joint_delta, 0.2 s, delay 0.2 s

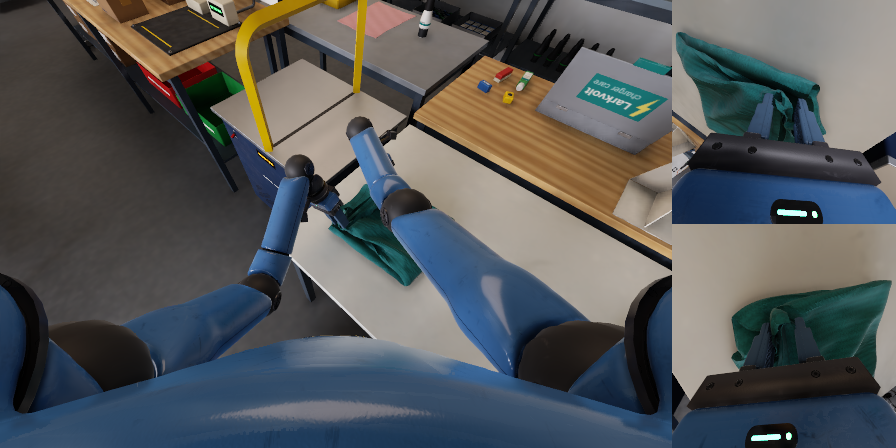R joints -14 52 35 -26 -101 -128, 657 -173 50, -13 -48 -87, -62 -64 45, 31. L joints -15 22 88 32 -110 -15, 507 -11 48, -17 -47 -87, 61 64 -47, 32. Torso joints 627. Base. Head 0 60. Camera 97 0 736, 50 0 -87, 0 -100 0

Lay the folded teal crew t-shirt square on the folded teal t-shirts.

R490484556489478492500 L511499529506486503500 B500500500
